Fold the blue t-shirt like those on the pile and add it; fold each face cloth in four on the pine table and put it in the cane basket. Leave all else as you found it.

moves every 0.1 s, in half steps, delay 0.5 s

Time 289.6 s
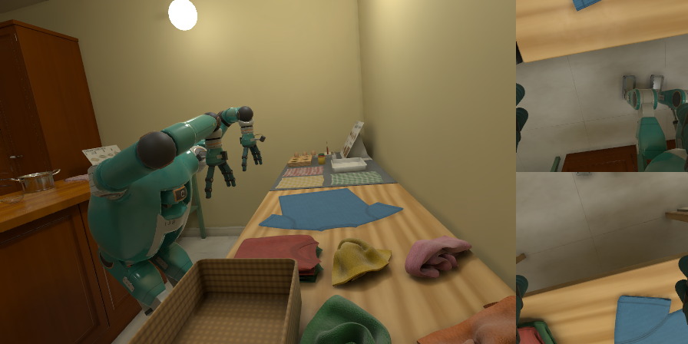C511 R457558493500600500544500590126t500425646i512574647m488574647e434512424 L486552572500600499457500410126t500575645i512426647m488426647e453495639

hold
B503499504
B512496516
B524492531
B535489546
B543487557
B550486565
B553485569
B553485569
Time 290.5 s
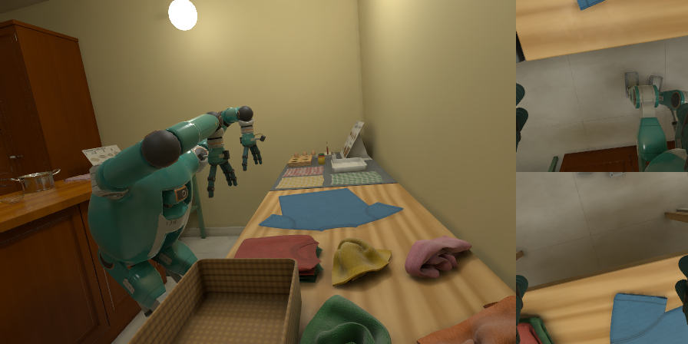C511 R463558494500600500539500592126t500425646i512574647m488574647e443512423 L487551574501600499462500408126t500575645i512426647m488426647e452495639

B551486566
B545487560
B537489550
B528492537
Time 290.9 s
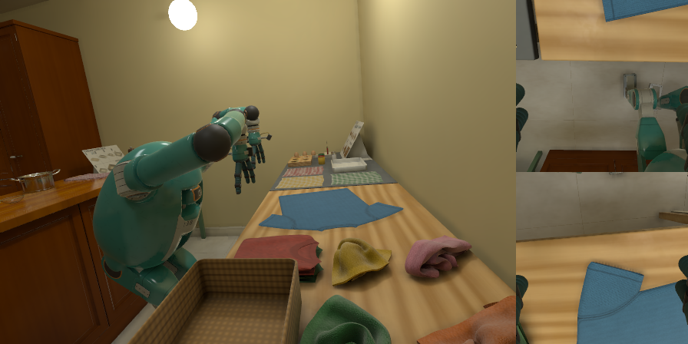C511 R486558497500600500521500598126t500425646i512574647m488574647e480512424 L495552580501600499480500402126t500575645i512426647m488426647e447495638

B516495522
hold
hold
hold
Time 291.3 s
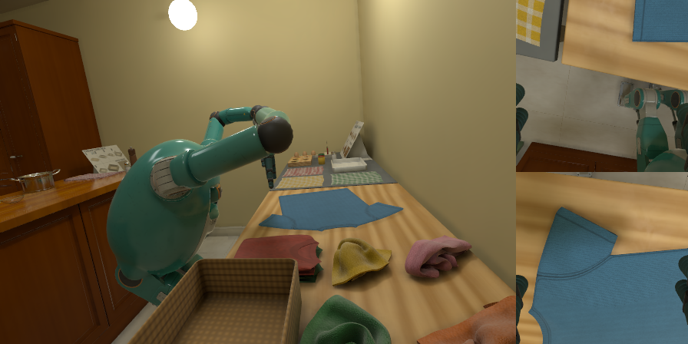C511 R508559505500600500503500600126t500425646i512574647m488574647e515512432 L501552588501600500498500400126t500575645i512426647m488426647e443495636

hold
hold
hold
hold
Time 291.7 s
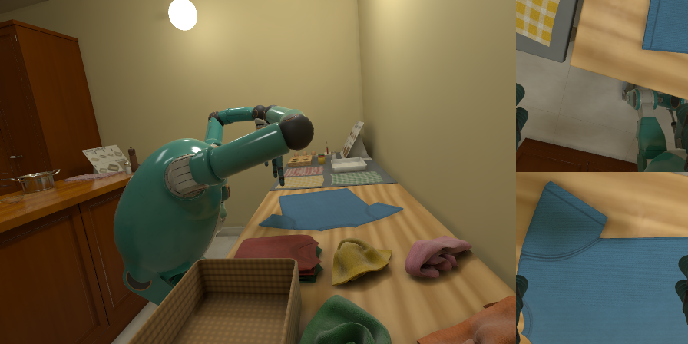C511 R512558507500600500499500600126t500425646i512574647m488574647e522512435 L502552590501600500502500400126t500575645i512426647m488426647e442495636

R493500492t500506500i500494500m500494500 L508502488t500494500i500506500m500506500
R487502485t500512500i500488500m500488500 L515502476t500488500i500512500m500512500
R484504482t500511500i500489500m500489500 L518504471t500488500i500512500m500512500e534490489
R480504480t500509499i500490499m500490499 L519506467t500490500i500511500m500511500
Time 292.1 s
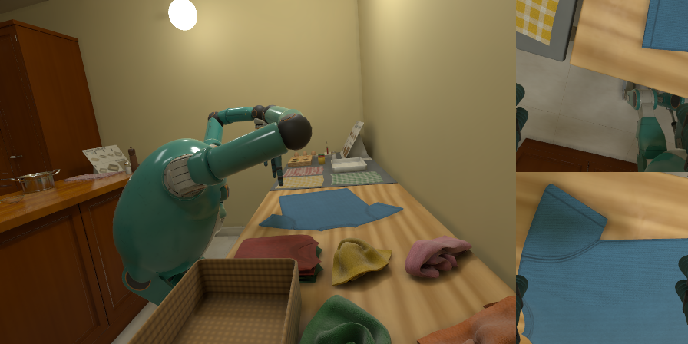C511 R512558507500600500499500600126t500425646i512574647m488574647e521512435 L502552590501600500502500400126t500575645i512426647m488426647e442495636

R478504477t500507500i500489500m500489500 L520508461t500493500i500511500m500511500
R478508477500502500500t500506500i500489500m500489500 L521512459500502500500t500495500i500511500m500511500
R478512477t500506500i500488500m500488500 L522514460t500495500i500511500m500511500
R478512477t500507500i500489500m500489500 L524516460t500494500i500511500m500511500e532472464
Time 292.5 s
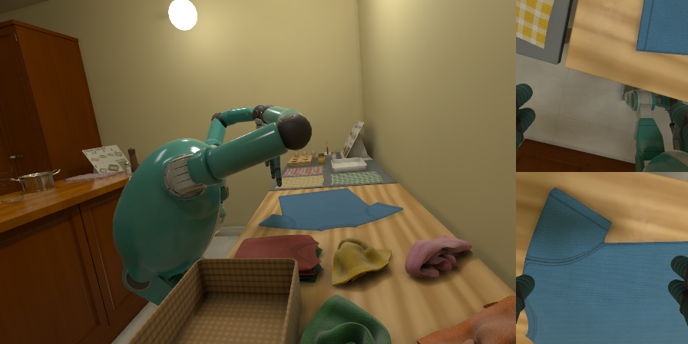C511 R509559505500600500499500600110t500435646i512563647m488563647e521512432 L504552586500600500502500400111t500565646i512437647m488437647e448496635

R476514476t500507500i500489500m500489500 L522518461t500493500i500511500m500511500e539486472
R478516477t500508500i500488500m500488500 L521522463498502499500t500492500i500511500m500511500e539494476
R480518480t500508500i500488500m500488500 L519524467t500491500i500512500m500512500e538498480
R484520482t500509500i500488500m500488500 L518526471t500491500i500512500m500512500e539502482
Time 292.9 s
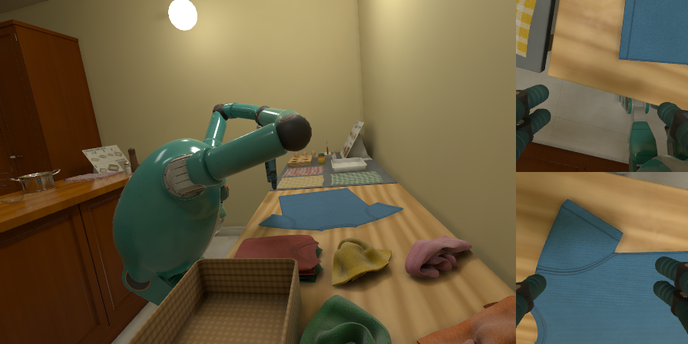C511 R504560499501600500500500600090t500443646i512550647m488550647e520513428 L509554577500600501501501400090t500557646i512449647m488449647e453484625

R487520485500502500500t500509500i500495500m500495500 L514528473500500500500t500491500i500505500m500505500e536506488
R488522488t500509500i500495500m500495500 L512528479t500491500i500506500m500506500e533512491
R492522490t500512500 L508528486500502500500t500489500e527516499
R494522493t500501500i500498500m500498500 L506528492t500496500i500501500m500501500e523518504
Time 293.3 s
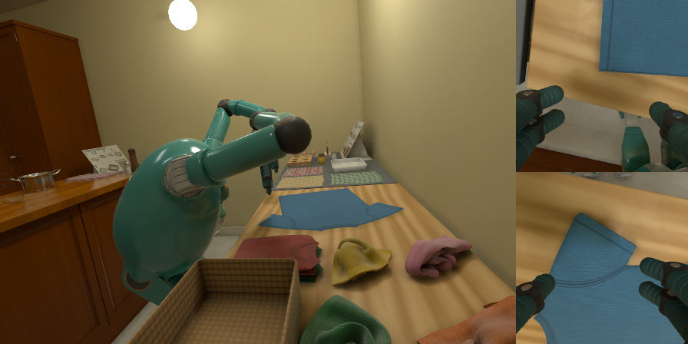C511 R499564494501600500500500600067t500452646i512537647m488537647e519514423 L514559569500600500500500400069t500548646i512462647m488462647e462482619

R499524497t500508498i500491498m500491498 L502530495t500491498i500508498m500508498e520520509
R500526500t500504500i500499500m500499500 L501532498t500496500i500501500m500501500e517522510
R500526500t500509499i500495499m500495499 L500532500t500492498i500506499m500506499
R500526500t500517496i500490497m500490497 L500532500t500498500i500498500m500498500
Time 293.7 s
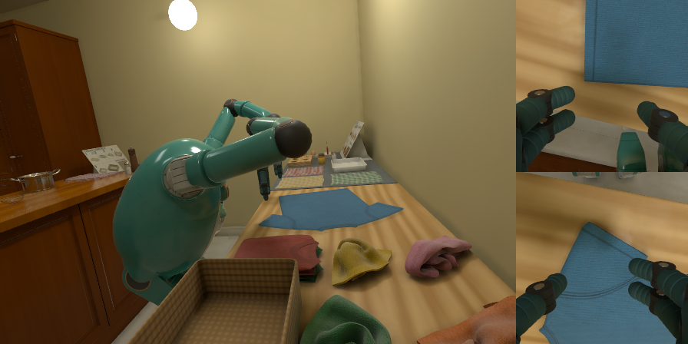C511 R497569491501600500500500600049t500464646i512530647m488530647e518516421 L517565564500600501500501400049t500537646i512470647m488470647e470484617

R500526500t500501500i500502500m500502500 L498532499i500498500m500498500e514514504
R500526500t500496501i500505501m500505501 L498532499e516522509
R500522500 L499528502
R500518500 L499522502
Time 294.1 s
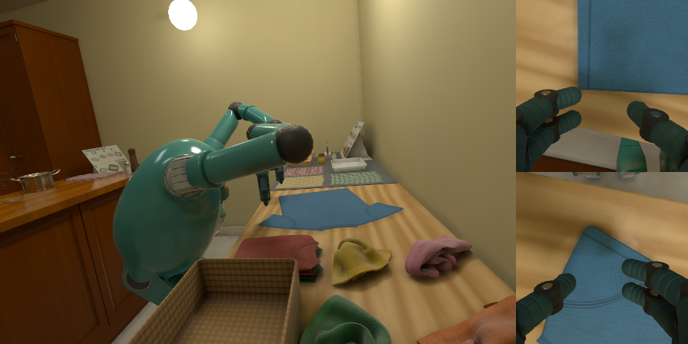C511 R496574491500600500500500600038t500470645i512526646m488526646e519520420 L517572564500600501500501400038t500530645i512474646m488474646e474488618

R500512500 L500514500498500499500
hold
hold
hold
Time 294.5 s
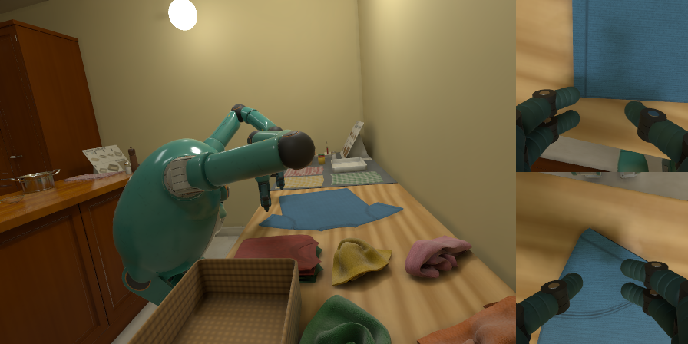C511 R497580491500600500500500600037t500472645i512526646m488526646e520523420 L517579564500600501500501400039t500529645i512473646m488473646e477491619

hold
hold
L502496505
L503494512501496498500
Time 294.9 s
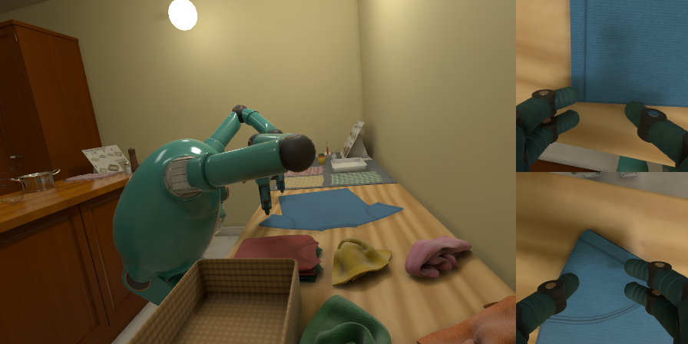C511 R496581491500600500500500600039t500471645i512527646m488527646e520524420 L517581564500600500500500400039t500529645i512472646m488472646e477492619

L504492520503494497500e488496508
L505490524503494497500e482494510
L507486529502492496500e478496514
L507486534502490495500e474500519
L505486537502488495500e470502522
L503484541501486494500e467504525
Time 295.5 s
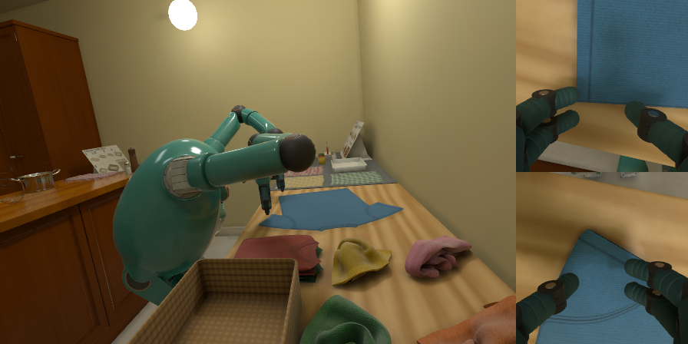C511 R496581491500600500500500600039t500471645i512527646m488527646e520524420 L518580566501600501502501400039t500529645i512472646m488472646e475492620

L503484541501486494500e466506526
L501486542500486496500e468514527
L499490541499486497500e467518529
L498492539497486497500e468520527
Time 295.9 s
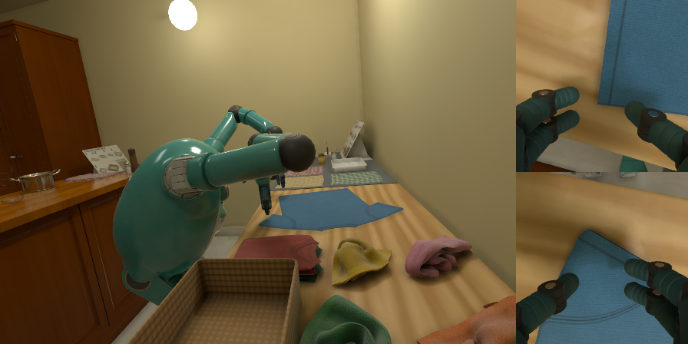C511 R496581491500600500500500600039t500471645i512527646m488527646e520524420 L519577574505600502510502400039t500529645i512472646m488472646e470492624

L496494533497486497500e470524528
L496498529495488498500e473532530
L496502524494488499500e481538529
L494506517494490499500e487540525
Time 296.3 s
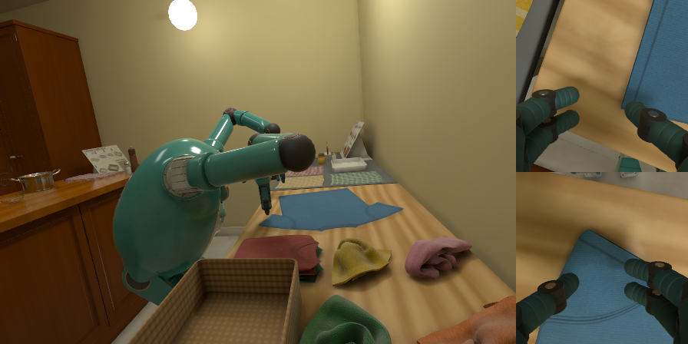C511 R496581491500600500500500600039t500471645i512527646m488527646e520524420 L519574583508600502520500402039t500529645i512472646m488472646e462495631

L494510508493494501500e491544525
L496514500492496503500e499546522
L496516494492498503500e506548516
L498516486494502504500e515548515
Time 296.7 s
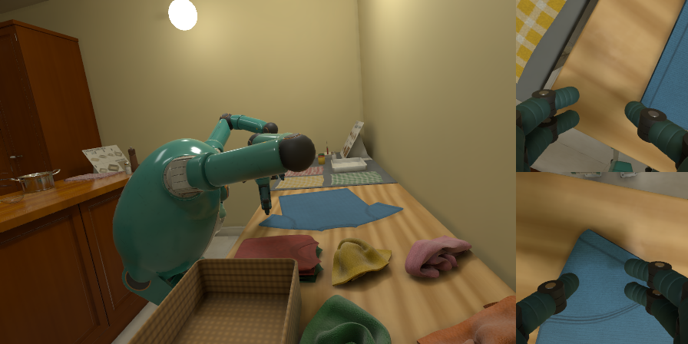C511 R496581491500600500500500600039t500471645i512527646m488527646e520524420 L518574590510599498531495405039t500529645i512472646m488472646e456502637

L498516479494504504500e525550509
L502516472494506504500e530550507
L501516468496508505500e533544504
L501512463496510505500e538538498
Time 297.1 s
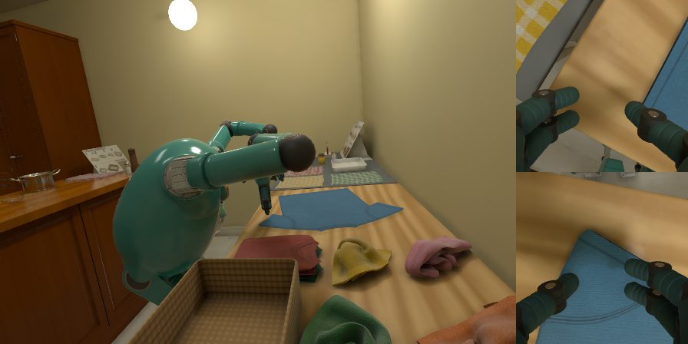C511 R496581491500600500500500600039t500471645i512527646m488527646e520524420 L517576590508599493533490406039t500529645i512472646m488472646e456512642

L502510461498512504500e543528491
L503506464501514503500e544526489
L501504463504514502500e546518486
L501504463504514502500e545512483
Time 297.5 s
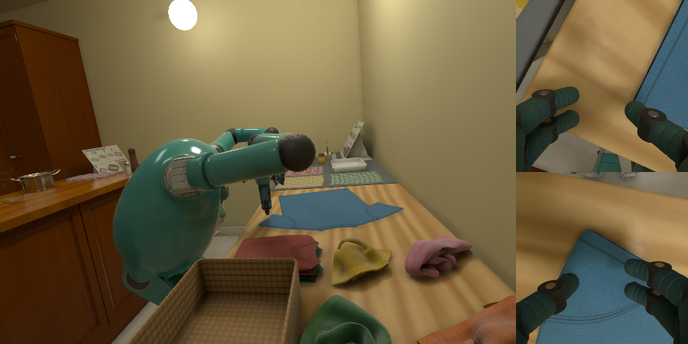C511 R496581491500600500500500600039t500471645i512527646m488527646e520524420 L517580582504599488528487405039t500529645i512472646m488472646e462523644

L502502466504514502500e544508480
L501502468505514502500e542506479
Re500496500 L502500472506514501500e539500480
L500500476507512499500e532498482
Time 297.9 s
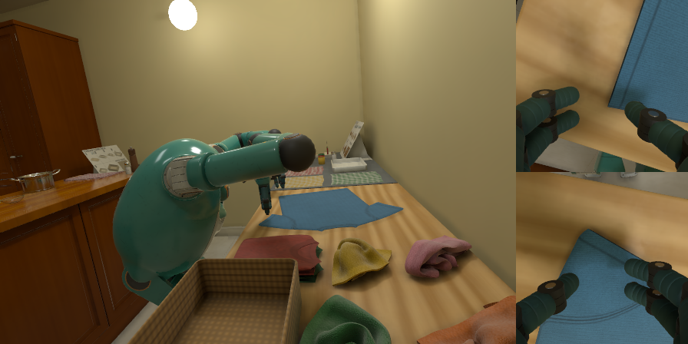C511 R497581491500600500500500600039t500471645i512527646m488527646e520524421 L517582575501599489520489403039t500529645i512472646m488472646e472528642

L498498479507510499500e532498483
L501496483505510498500e527494484
L500498485505508498500e524496486
L500498489504506500500e518496488
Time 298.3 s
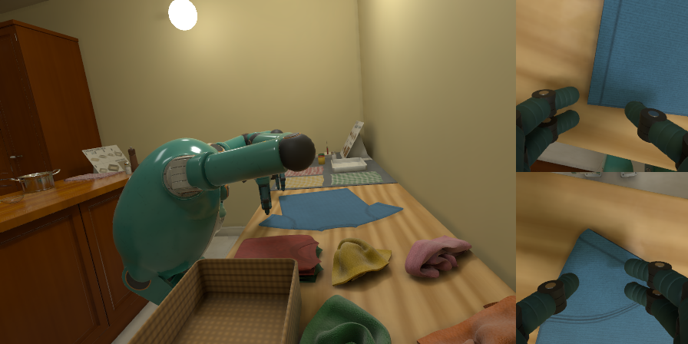C511 R497581491500600500500500600039t500471645i512527646m488527646e520524421 L518582568499600493509493401039t500529645i512472646m488472646e481529637

L501498494504506500500e515496491
L500498496
hold
hold
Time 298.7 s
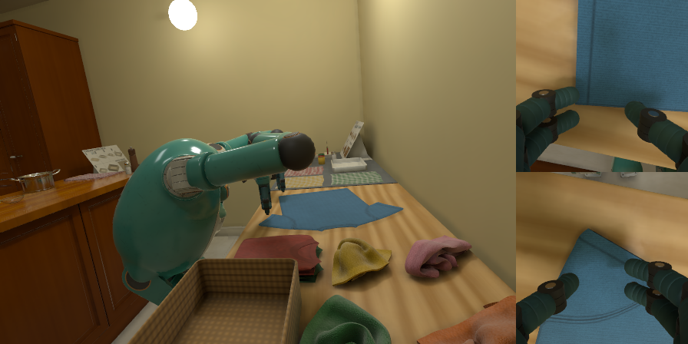C511 R496581491500600500500500600039t500471645i512527646m488527646e520524420 L518581564500600498502498400039t500529645i512472646m488472646e487529634

hold
R500508500 L500508500
R503516499500502500500 L500516500
R503522499 L500522500
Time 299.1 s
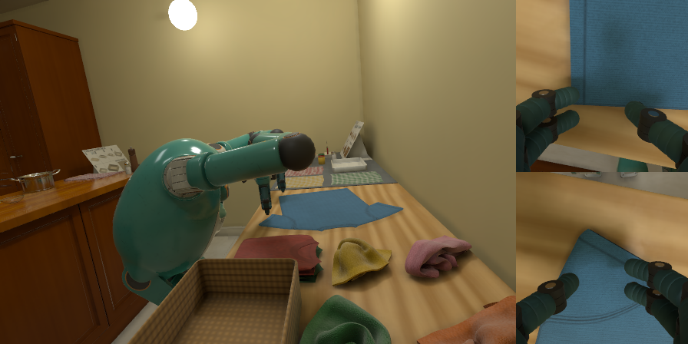C511 R496581491500600500500500600039t500471645i512527646m488527646e520524420 L518581563500600500499500400039t500529645i512472646m488472646e489528632

R502524501 L500524500
R502522501 L500522500
R503518499 L500516500
R503510499 L501508498
hold
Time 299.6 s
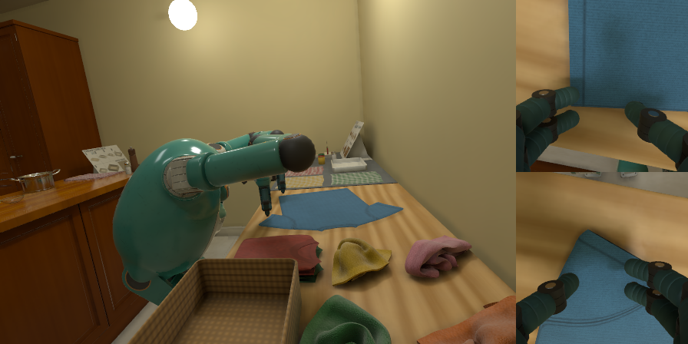C511 R497583491500600500501500600039t500471645i512527646m488527646e520526420 L518583563500600500499500400039t500529645i512472646m488472646e489530632

R500500500499500502500
hold
hold
L500502500
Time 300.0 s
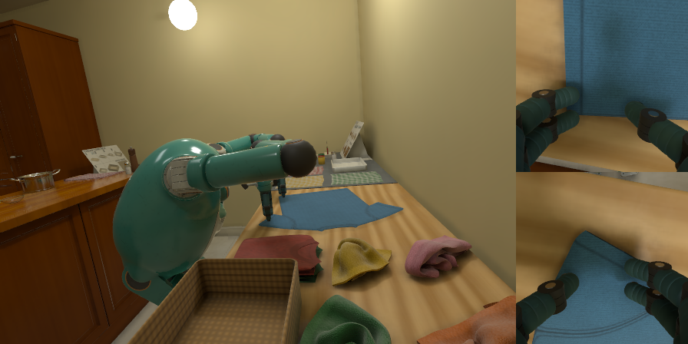C511 R497588491500600500501500600039t500471645i512527646m488527646e520528420 L518588563500600500499500400039t500529645i512472646m488472646e489531632

R500502500
R500504500 L500504500
R500506500 L500506500
R500506500 L500506500
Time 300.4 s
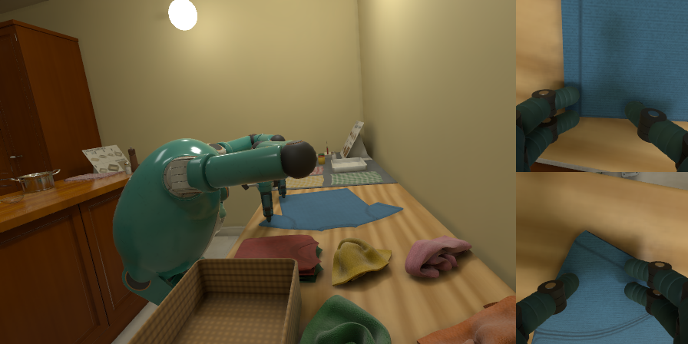C511 R497588491499600500501500600039t500471645i512527646m488527646e520528420 L518588563500600500499500400039t500529645i512472646m488472646e489531632

R500504500 L500506500
R500504500 L500506500
R500506500 L500506500
R500506500 L499504502
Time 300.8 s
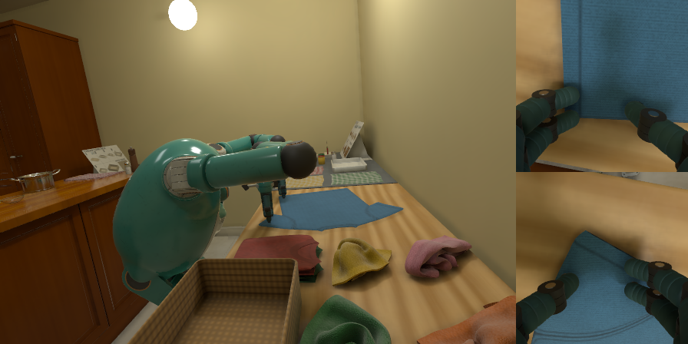C511 R497589491500600500501500600039t500471645i512527646m488527646e520529420 L518589563500600500499500400039t500529645i512472646m488472646e489532632

R500504500 L499504502
R500504500 L500506500
R500506500 L500506500
R500506500 L500506500
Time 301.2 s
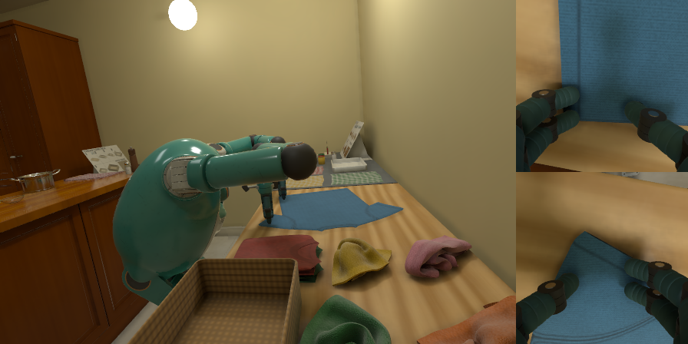C511 R497590491499600500501500600039t500471645i512527646m488527646e520530420 L518590563500600500499500400039t500529645i512472646m488472646e489532632

hold
Li500499501
Lt500501501m500499501
hold
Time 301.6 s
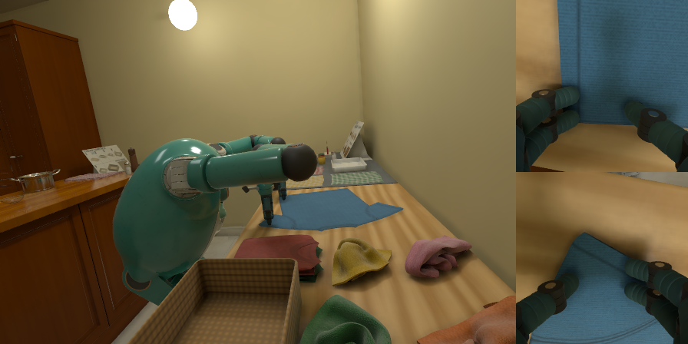C511 R497591491500600500501500600039t500471645i512527646m488527646e520531420 L518591563500600500499500400039t500529645i512473646m488472646e489533632

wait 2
R502502501 Lt500501500
R502504501 Li500499501
R500506500
hold
Lt500501500
R500506500i500501500m500501500 L500504500
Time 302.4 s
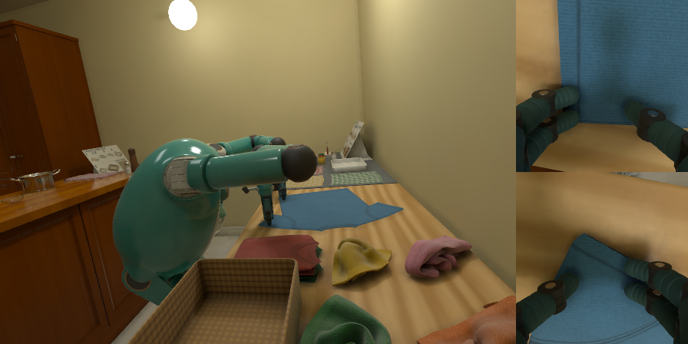C511 R497591491500600500501500600039t500471645i512527646m488527646e520531420 L518591563500600500499500400039t500529646i512472646m488472647e489533632

hold
Ri500502501m500502501 Lt500501500
hold
Lm500498500
Rt500502500i500499501m500499501 Lt500498500i500502500m500502500
Rt500505500i500496500m500496500 L501506498t500495500i500505500m500505500
Rm500495500 L499506497
Rt500505500i500495500m500495500 L500506496t500495500i500505500m500505500
R501504498t500505500m500495500 L500504496t500495500i500505500m500505500
Ri500496500m500495500 L500504496t500495500i500505500m500505500
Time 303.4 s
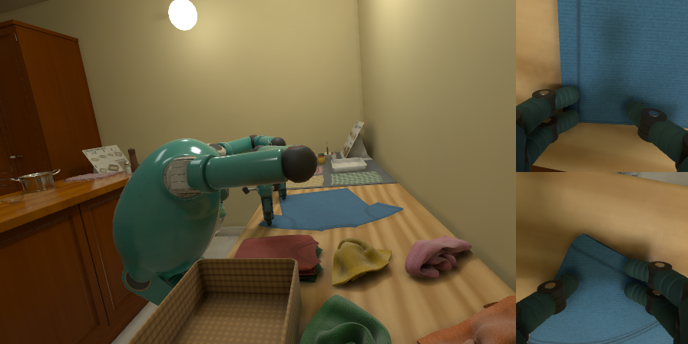C511 R497592491500600500501500600039t500471645i512527646m488527646e520531420 L518590563500600500499500400040t500529645i512472647m488472647e489533632

R501506498t500505500i500496500m500495500 L499506493t500495500i500505500m500505500
Rt500504500i500496500m500495500 Lt500495500i500505500m500505500
Rt500504500 L500506496t500495500i500504500m500504500
Rt500504500i500497500m500496500 L500506496t500495500i500504500m500504500
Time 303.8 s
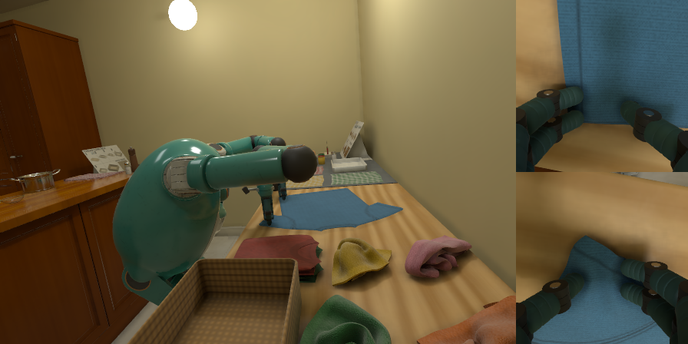C511 R497591491500600500501500600028t500477645i512523646m488522646e520531420 L518590563500600500499500400029t500524645i512477646m488478646e490533632

Rt500504500i500497500m500496500 L500504496t500495500i500504500m500504500
Rt500504500i500497500m500496500 L500506496t500495500i500504500m500504500
R500504500t500504500i500497501m500496500 L500506496t500495500i500504500m500504500
Rt500504500i500497501m500496500 L500506496t500495500i500504500m500504500
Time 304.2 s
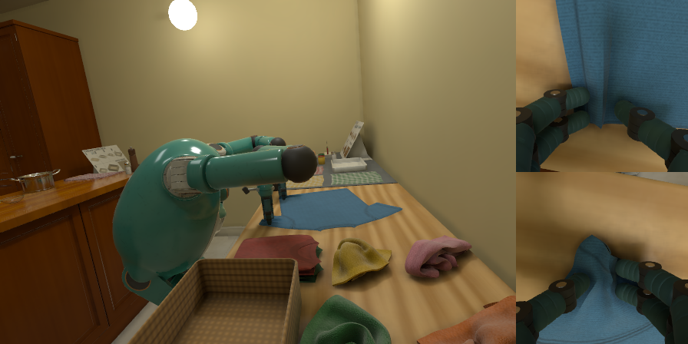C511 R497592491500600500501500600019t500482645i512518646m488518646e520531420 L518591561500600500499500400018t500518645i512483646m488483646e491533631

R500506500t500504500i500497500m500496500 Lt500495500i500504501m500504501
Rt500504500i500496500m500495500 L501504498t500495500i500504501m500504501
Rt500504500i500496500 L500506500t500495500i500504500m500504500
Rt500504500m500495500 L500506500t500494500i500505500m500506500
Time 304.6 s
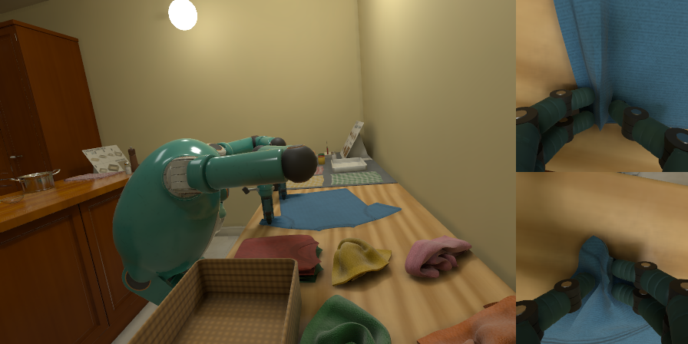C511 R497592491500600500501500600011t500487645i512515646m488515646e520531420 L518591560500600500499500400008t500513645i512488646m488488646e492534631

Rt500504500i500496500m500495500 Lt500499500i500505500
Rt500505500i500496500m500495500 Lt500499499i500506500m500506500
R501506498t500501500i500495500m500500499 Li500507499m500502499
Ri500495500m500500499 Lt500494497i500504498m500505498
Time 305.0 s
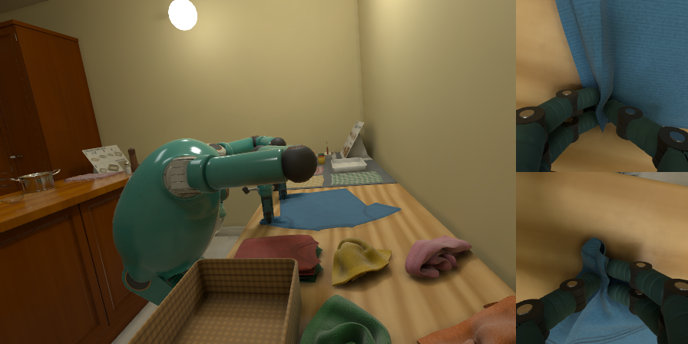C511 R497592491500600500501500600003t500491645i512511646m488511647e521531420 L518590560500600500499500400001t500509646i512491647m488491647e492534630

Rt500500499i500494499 Lt500481491i500512493m500513493
Rt500505498i500497499m500496499 Lt500471483i500520488m500522488
R499506497t500517492i500488494m500487495 Lt500466478i500525485m500526485
Rt500527484i500480489m500478490 L500504500i500524486
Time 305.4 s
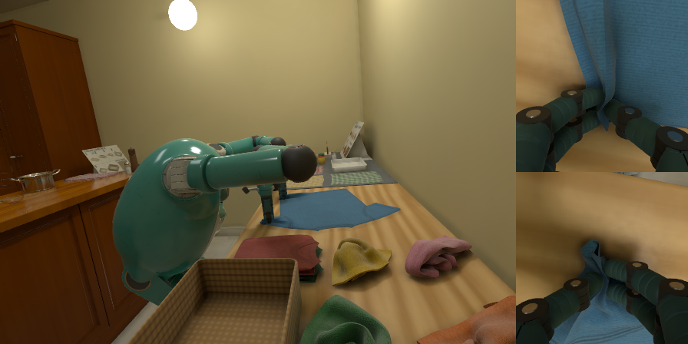C511 R497591491500600500501500600001t500492646i512509647m488511647e521531420 L518590560500600500499500400000t500511647i512495648m488493647e492534630

Rt500531479i500475486m500475487 Lt500468479
R501496498m500475487 L500500500
R503480499498500504500 L500494500500500504500
R506468501499500506500 L503488499501500507500
R509462500500500504500 L504484500501500507500
R512460499499500506500 L506482501500500509500
R513458499500500509500 L509482500500500509500
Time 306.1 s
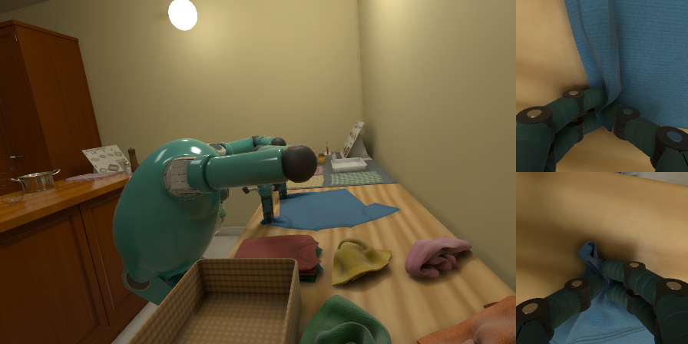C511 R497591491499600500501500600000t500493645i512508646m488510646e520531420 L518590560500600500499500400000t500508645i512495646m488495646e492534630

R519458502500500509500 L509482500500500509500
R522458499501500507500 L509482500500500509500
R529458500500500509500 L513482501500500509500
R538458499500500509500 L517482501500500511500
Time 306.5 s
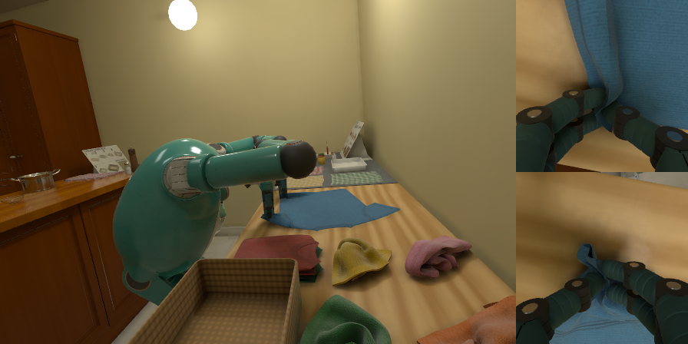C511 R499583491495600500501500600000t500493645i512508646m488510646e520527419 L519587560494600500499500400000t500508645i512495646m488495646e494533629

R544462500499500508500 L520484500500500511500
R547466499499500508500 L521486498500500511500
R548472500500500509500 L521488498501500512500
R551478499500500509500e501494507 L522490501502500510500
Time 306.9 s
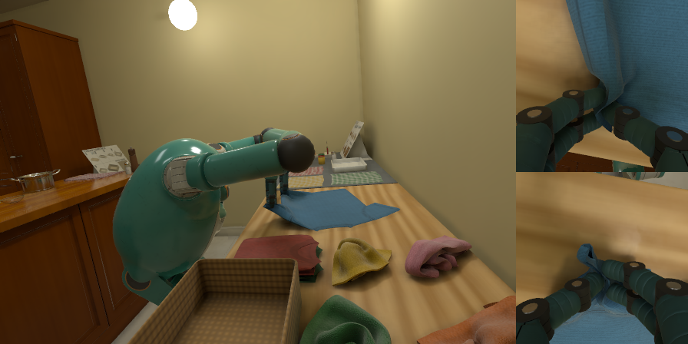C511 R503575491490599500501500600000t500493645i512508646m488510646e518523417 L520584560488599500499500400000t500507645i512495646m488495646e496533627

R555482499500500509500e503492512 L522494501500500509500
R555484500501500507500 L522494499500500509500e513490486
R555490500499500506500 L522496499500500511500e514488484
R554496498499500506500e505488518 L524498500500500509500e514492484
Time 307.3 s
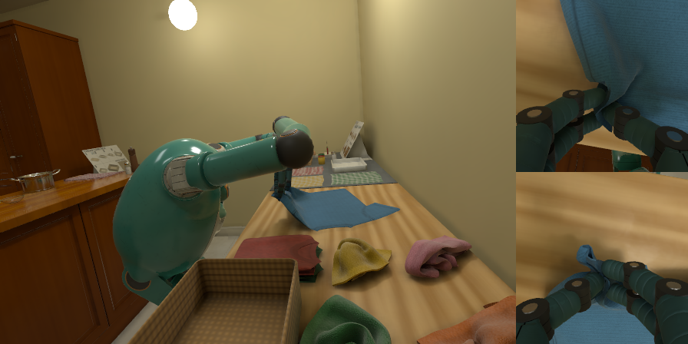C511 R514566491482598500501500600000t500493645i512508646m488510646e519521418 L525580559478598500499500400000t500507645i512495646m488495646e500533623

R551502499501500507500e503486517 L522502501500500509500e514494482
R547504499501500507500e504494520 L520502500500500509500e511492485
R542506499499500506500e508498521 L518504499501500507500e514494482
R541508501500500504500e505492522 L518504499501500507500e512494483
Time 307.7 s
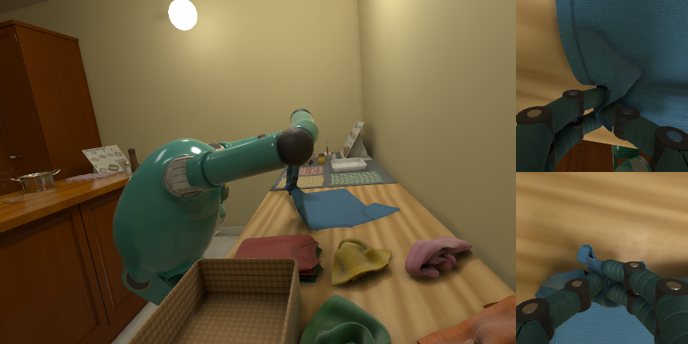C511 R525563491476597500501500600000t500493645i512508646m488510646e520521421 L529578559472596500499500400000t500507645i512495646m488495646e503532620

R538510499500500504500e504494521 L515504500499500506500e508492486
R535512500500500504500e506502520 L513506499499500506500e511494485
R524510500 L509504500e506498492
L504502502e501496498
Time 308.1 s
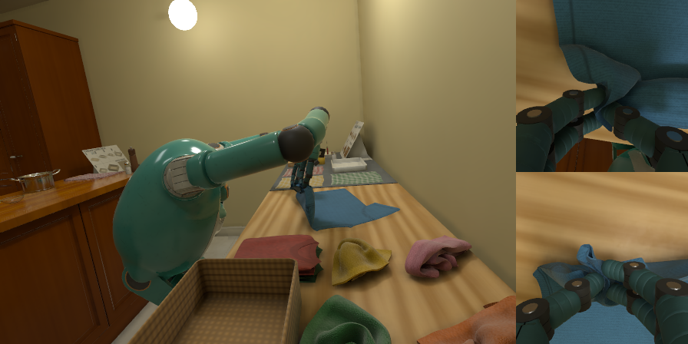C511 R536564491469595500501500600000t500493645i512508646m488510646e521519425 L534578559465594501499500400000t500507645i512495646m488495646e506530616

hold
hold
hold
hold
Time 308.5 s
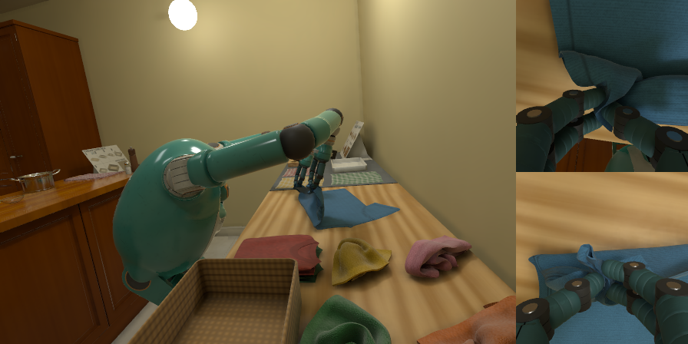C511 R543566491466594500501500600000t500493645i512508646m488510646e522519430 L537579559461592500499500400000t500507645i512495646m488495646e508529613

hold
hold
R489500500498500504500 L497500501501500503500
R477500498499500506500 L493500501500500504500e501490498
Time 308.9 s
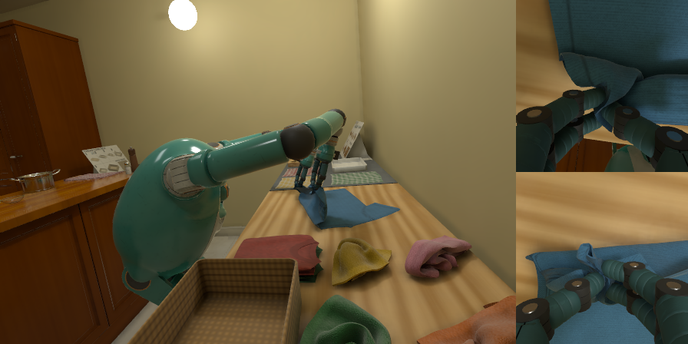C511 R544566491466594500501500600000t500493645i512508646m488510646e522519430 L537579560461592500499500400000t500507645i512495646m488495646e508529613

R468502499501500507500 L488502501499500506500e497488503
R461502498501500507500 L488502503499500506500e497490503
R459504499500500509500 L485504504501500507500
R456506500500500511500 L485504504500500509500
R455510497500500511500 L485506504500500509500
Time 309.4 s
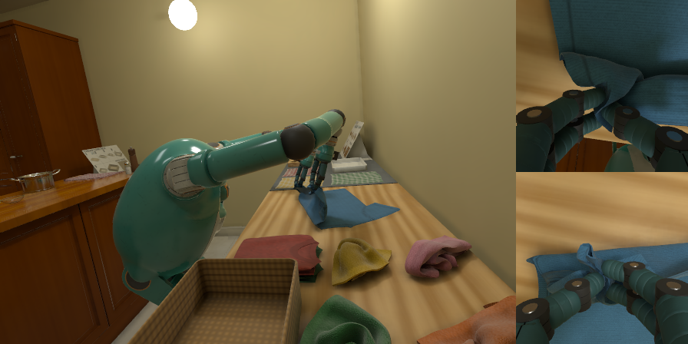C511 R541566491464593500501500600000t500493645i512508646m488510646e522519429 L536579560459591500499500400000t500507645i512495646m488495646e508528613

R455510497500500511500 L485506504500500509500
R459514499500500511500 L485508504500500509500
R460522502500500511500 L486510502501500507500
R462526501500500511500 L486510502499502506500
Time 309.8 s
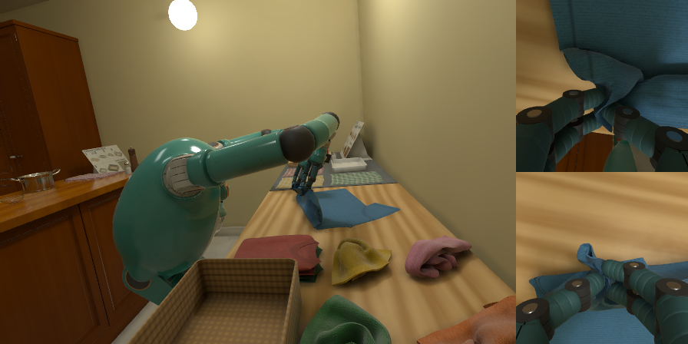C511 R532567491458591500501500600000t500493645i512508646m488510646e521520425 L533580560454589500499500400000t500507645i512495646m488495646e507527614

R468524499500500511500i500476487 L488508503499502506500
R474524499500500509500 L490508502500500504500
R480520500 L493508501500500504500
R489512500501500503500 L497504503
